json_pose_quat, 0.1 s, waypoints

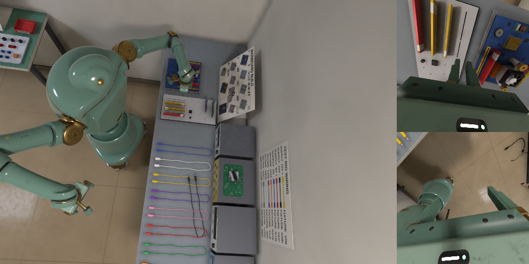R 300 -457 276, 0 0 -100, 0 -100 0, 110. L 425 304 108, -1 0 -100, -36 93 0, 15. Base. Camera 630 -348 1371, -1 34 -94, 90 41 14
{"right": {"position": [0.300, -0.457, 0.276], "rotation": [0.001, 1.000, 0.000, -0.001], "gripper": 0.110}, "left": {"position": [0.425, 0.304, 0.108], "rotation": [0.002, 0.182, -0.983, -0.002], "gripper": 0.015}, "base": [0.000, 0.000, 0.000]}

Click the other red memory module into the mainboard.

{"right": {"position": [0.299, -0.457, 0.277], "rotation": [0.000, 1.000, 0.000, 0.000]}, "left": {"position": [0.431, 0.200, 0.107], "rotation": [0.003, 0.183, -0.983, 0.001], "gripper": 0.018}, "base": [0.000, 0.000, -0.001]}
